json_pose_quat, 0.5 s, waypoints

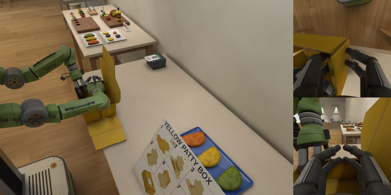R 564 122 919, 5 99 -11, 100 -5 1, 5, tips 18 -11 147, 18 10 147, -18 9 146, -18 -9 146. L 494 132 845, 12 -41 -90, 7 91 -40, 14, tips 18 16 145, 18 -13 145, -18 -14 145, -18 15 144. Base. Camera 428 -913 1618, 33 69 -65, 90 -44 0
{"right": {"position": [0.564, 0.122, 0.919], "rotation": [0.455, -0.538, -0.516, -0.487], "gripper": 0.005, "thumb": [0.018, -0.011, 0.147], "index": [0.018, 0.010, 0.147], "middle": [-0.018, 0.009, 0.146], "ring": [-0.018, -0.009, 0.146]}, "left": {"position": [0.494, 0.132, 0.845], "rotation": [0.067, 0.020, 0.976, -0.207], "gripper": 0.014, "thumb": [0.018, 0.016, 0.145], "index": [0.018, -0.013, 0.145], "middle": [-0.018, -0.014, 0.145], "ring": [-0.018, 0.015, 0.144]}, "base": [0.000, 0.000, 0.000]}

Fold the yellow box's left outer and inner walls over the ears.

{"right": {"position": [0.555, 0.087, 0.936], "rotation": [0.431, -0.541, -0.534, -0.486], "middle": [-0.018, 0.014, 0.148], "ring": [-0.018, -0.017, 0.149]}, "left": {"position": [0.496, 0.132, 0.919], "rotation": [0.048, -0.025, 0.976, -0.213], "gripper": 0.013, "thumb": [0.018, 0.015, 0.145], "index": [0.018, -0.015, 0.145], "middle": [-0.018, -0.015, 0.145], "ring": [-0.018, 0.014, 0.144]}}
